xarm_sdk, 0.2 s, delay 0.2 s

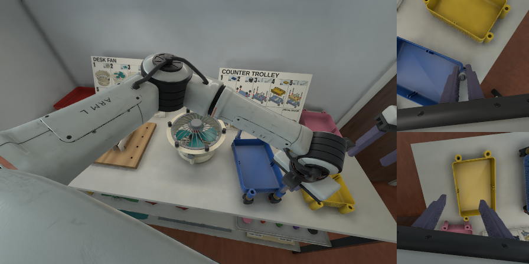R 587 -356 199, 0 0 -100, 0 100 0, 75. L 436 -157 135, 28 -20 -94, -58 -82 0, 15. Base. Head 23 48. Camera 142 31 599, 62 26 -74, 39 -92 0
right.set_servo_cartesian([587.3, -356.2, 198.8, 179.8, -0.2, 180.0])
right.set_gripper_position(501)
left.set_servo_cartesian([435.7, -157.3, 135.2, -179.9, -19.9, -35.3])
left.set_gripper_position(98)
base.move(0.0, 0.0, 0.0)
head.move(23.0, 48.0)

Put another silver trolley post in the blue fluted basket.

right.set_servo_cartesian([587.6, -356.2, 198.6, 179.8, -0.3, 180.0])
left.set_servo_cartesian([436.5, -156.9, 133.2, -179.9, -19.9, -35.3])
left.set_gripper_position(251)
base.move(0.1, 0.0, 0.0)
